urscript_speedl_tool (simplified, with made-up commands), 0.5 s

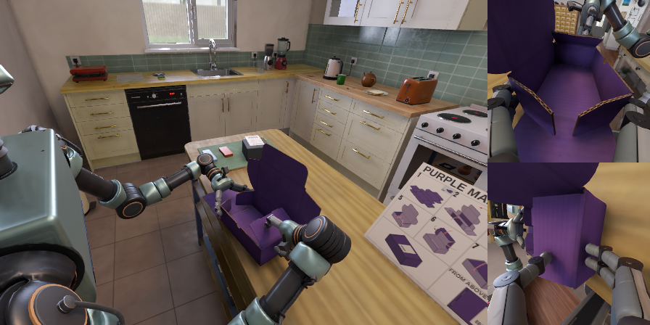R 104 536 469, -30 71 64, 53 68 -51, 51, tips 0 -35 146, 12 33 147, -12 33 147. L -3 577 650, 61 26 -75, -76 -6 -64, 126, tips 0 85 139, 12 -83 142, -12 -81 142. Base. Camera 1473, 1 52 85, 100 -3 0

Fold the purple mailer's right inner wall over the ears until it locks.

right: speedl(in_tool([-0.001, -0.001, 0.017, -0.26, 0.14, -0.02]), a=5)
right: rq_move(140)
right: set_thumb([0.000, -0.002, 0.000])
right: set_index([0.000, 0.000, 0.000])
right: set_middle([0.000, 0.000, 0.000])
left: speedl(in_tool([0.000, 0.000, -0.001, 0.00, 0.00, 0.00]), a=5)
left: rq_move(0)
left: set_thumb([0.000, 0.000, 0.000])
left: set_index([0.000, 0.000, 0.000])
left: set_middle([0.000, 0.000, 0.000])
set_base([0.000, 0.000, 0.000])
